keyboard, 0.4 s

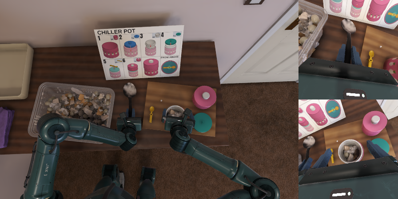R 128 874 170, 10 77 64, 99 -1 -14, 110. L -98 963 198, -3 65 76, 100 1 2, 18. Base. Camera 1904, 0 97 26, 100 0 0

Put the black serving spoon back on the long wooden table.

L> f28 s3 x1
